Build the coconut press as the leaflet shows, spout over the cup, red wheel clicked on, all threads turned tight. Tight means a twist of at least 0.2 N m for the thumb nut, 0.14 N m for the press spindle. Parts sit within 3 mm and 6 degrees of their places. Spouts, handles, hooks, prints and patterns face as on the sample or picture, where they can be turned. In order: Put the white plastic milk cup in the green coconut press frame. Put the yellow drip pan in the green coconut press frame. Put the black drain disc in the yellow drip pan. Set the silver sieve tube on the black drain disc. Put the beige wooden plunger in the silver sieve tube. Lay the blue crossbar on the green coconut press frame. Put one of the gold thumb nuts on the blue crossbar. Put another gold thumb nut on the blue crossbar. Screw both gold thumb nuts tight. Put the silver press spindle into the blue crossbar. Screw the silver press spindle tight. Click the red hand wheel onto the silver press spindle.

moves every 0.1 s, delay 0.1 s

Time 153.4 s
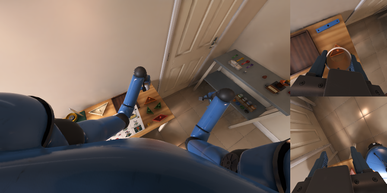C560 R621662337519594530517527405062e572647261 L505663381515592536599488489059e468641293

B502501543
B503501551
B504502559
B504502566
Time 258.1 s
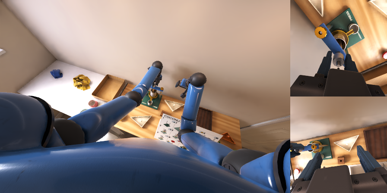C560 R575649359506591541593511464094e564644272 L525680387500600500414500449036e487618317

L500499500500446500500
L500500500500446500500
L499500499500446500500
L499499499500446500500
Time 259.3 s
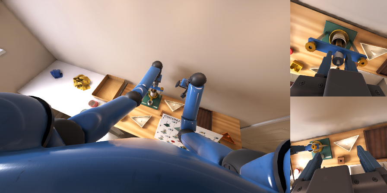C560 R575649359506591541593511464094e564644272 L525680387500600500599500489036e487618317

L500499500500447500500
L500499500500446500500
L500500500500446500500
L500500500500446500500
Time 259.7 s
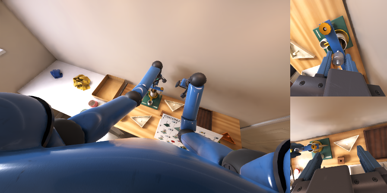C560 R575649359506591541593511464094e564644272 L525680387500600500575500566036e487618317

L500500500500446500500
L500499500501446500500
L500499499501450500484
L500500499500469500500
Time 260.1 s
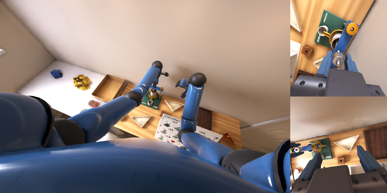C560 R575649359506591541593511464094e564644272 L525680387500600500503500600036e487618317

L500500500500493500500
L500500500500521500500
L500500499500544500500
L500500499500553500500
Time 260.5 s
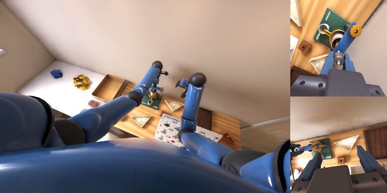C560 R575649359506591541593511464094e564644272 L525680387500600500509500600027e487618317

L500500499500554500500
L500500499500554500500
L500500500500554500500
L500500500500554500500
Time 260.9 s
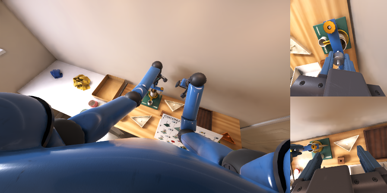C560 R576649359506591541593511464094e564644272 L525680387500600500580500561027e487618317

L500500500500554500500
L500500500500555500500
L500500500500554500500
L501500500500554500500
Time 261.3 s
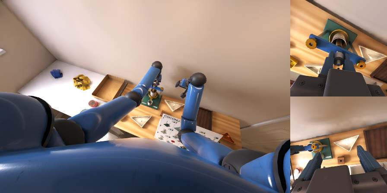C560 R576649359506591541593511464094e564644272 L525680387500600500598500481027e487618317

L501500500500554500500
L501500500500554500500
L501500500500554500500
L501500500500554500500
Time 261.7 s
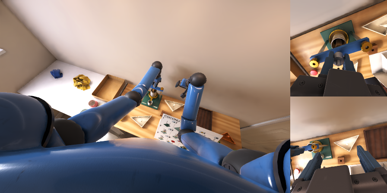C560 R576649359506591541593511464094e564644272 L525681387500600500553500415027e487618318

L501500499500554500500
L501501499500555500500
L501501499500555500500
L501501499500554500500
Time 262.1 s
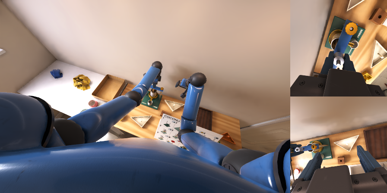C560 R576649359506591541593511464094e564644272 L525681387500600500472500404027e487618317

L501501499500554500500
L501501499500554500500
L501501499500550500510
L501500498500531500509
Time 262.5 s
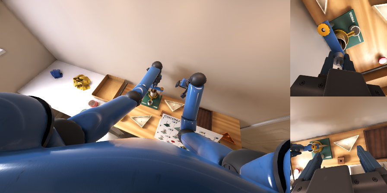C560 R576649359506591541593511464094e564644272 L525681388500600500411499455027e487617318

L501500498500507500500
L501500498500478500500
L500499499501456500500
L500499500500448500500
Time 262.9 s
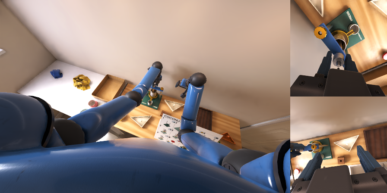C560 R575649359506591541593511464094e564644272 L525681387500600500414500449036e487618317

L500500500500446500500
L499500500500446500500
L500500500500446500500
L500500500500446500500
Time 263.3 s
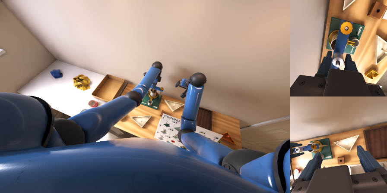C560 R575649359506591541593511464094e564644272 L525681387500600500479500402036e487618317

L500500500500446500500
L500499499500446500500
L500499500500446500500
L500500500500446500500
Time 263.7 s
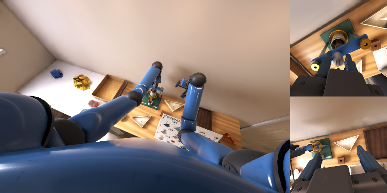C560 R575649359506591541593511464094e564644272 L525681387500600500558500419036e487618318

L500500500500446500500
L500500500500446500500
L500499500500446500500
L500499499500446500500
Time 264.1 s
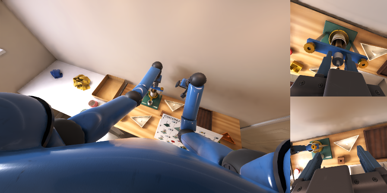C560 R575649359506591541593511464094e564644272 L525681387500600500599500489036e487617318

L500499499500446500500
L500500500500446500500
L500500500500446500500
L499500500500446500500
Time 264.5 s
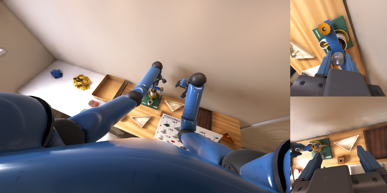C560 R575649359506591541593511464094e564644272 L525681387500600500575500566036e487617318

L499500500501446500500
L500499500501446500500
L500499499500450500484
L500500499500469500500
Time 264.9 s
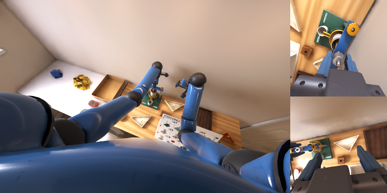C560 R575649359506591541593511464094e564644272 L525681387500600500503500600036e487618317

L500500500500489500500
L500500500
hold
hold
